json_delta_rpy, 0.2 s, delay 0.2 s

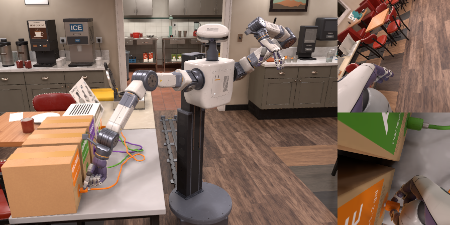R 223 -918 63, 32 -79 -52, -47 35 -81, 0, tips 10 43 120, 14 71 127, 7 45 62, -10 43 56, -22 42 51. L 398 54 473, 0 0 -100, -100 0 0, 96, tips 15 12 123, 21 -106 124, 4 -106 125, -13 -107 122, -28 -104 102. Base. Camera 1227 -1286 739, -73 59 -33, 63 78 0

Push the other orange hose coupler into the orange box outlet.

{"right": {"position": {"x": 1.3, "y": -1.4, "z": 0.1}}}
